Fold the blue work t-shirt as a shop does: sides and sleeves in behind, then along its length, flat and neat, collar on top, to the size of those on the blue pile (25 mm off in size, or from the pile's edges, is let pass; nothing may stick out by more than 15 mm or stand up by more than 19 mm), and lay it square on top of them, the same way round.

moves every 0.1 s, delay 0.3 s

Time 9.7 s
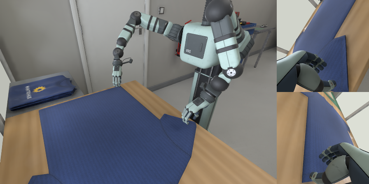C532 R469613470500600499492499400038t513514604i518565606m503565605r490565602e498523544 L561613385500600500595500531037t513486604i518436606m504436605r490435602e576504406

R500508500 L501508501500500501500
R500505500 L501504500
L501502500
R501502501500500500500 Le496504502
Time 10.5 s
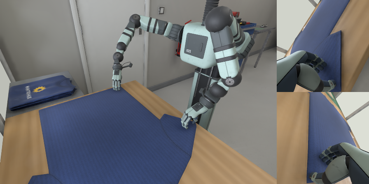C532 R469619469499600498492498400038t513514604i518564606m503564605r490565602e497527542 L561620385498600499595502531037t513486604i518436606m504436605r490435602e574511401

hold
L501500500
Ri500500499 L501501500
L501502500
L501502500
hold
Ri500500501
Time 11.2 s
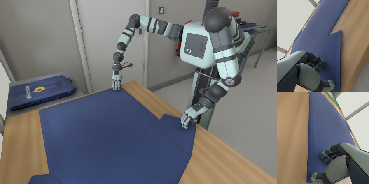C532 R469619469500600498492498400038t513514604i518564605m503564605r490565602e497527542 L561620385498600499595502531037t513486604i518436606m504436605r490435602e574511402

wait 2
R501502499t499504500i500498500m500497500r500496500 L500501500t500497500i500504500m500503500r500504500
R501502498t500505500i500495500m500495500r500495500 L499501499t500496500i500505500m500505500r500505500
R501502498i500494500m500495500r500495500 L498501499i500506500r500505500
R501502498t500505500i500495500m500495500r500495500 L498501499t500496500i500506500m500505500r500505500
R501502498i500494500m500495500r500495500 L498501499t500496500i500506500m500505500r500505500
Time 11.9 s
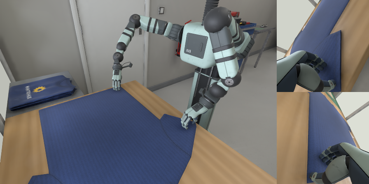C532 R469619469499600498492498400036t512514604i518563605m503563605r490564602e497527542 L561620385498600499595502531035t513485604i518437606m504437605r490437602e574511402

R501502498t500504500i500494500m500495500r500495500 L498502499t500496500i500506500m500505500r500505500
R501502498t500505500i500494500m500495500r500495500 L498502499t500496500i500507499m500505500r500505500
R501502498i500494500m500495500r500495500 L498502500t500496500i500507499m500505500r500505500
R501502498t500505500i500493500m500495500r500495500 L498502500t500495500i500506500m500505500r500505500
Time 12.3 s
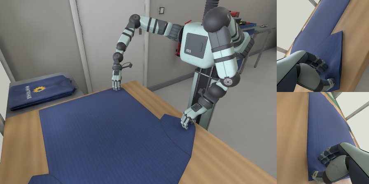C532 R468619468499600498492497400026t512518604i518557606m504557605r490557602e497527541 L560620384498600499595502531026t513482604i518444606m504443605r490443602e573511402

R501502498t501505500i500493500m500495500r500494500 L498502499t500495500i500505500m500505500r500505500
R501503499t501506500i500493499m500495500r500494500 L498502499500500500500t500494500i500505500m500505500r500505500
R501503499501500500500t500506500i500492499m500495500r500494500 L498502499t500494500i500506500m500505500r500505500
Rt500506500i500493499m500495500r500494500 Lt500494500i500506500m500505500r500505500
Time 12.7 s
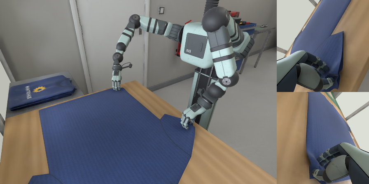C532 R468619467499600497492497400016t512522605i518550606m504551605r490551602e496527540 L559620384498600499595502532017t512479605i518451606m504449605r490449602e573511403

Rt500506500i500493499m500495500r500494500 Lt500494500i500507499m500505500r500506500
Rt500506500i500494498m500494500r500494500 Lt500494500i500506498m500506500r500506500
Rt500507499m500494499 Lt500493500m500506500r500506500
Rt500503499m500494499r500497499 Lt500493499m500506499
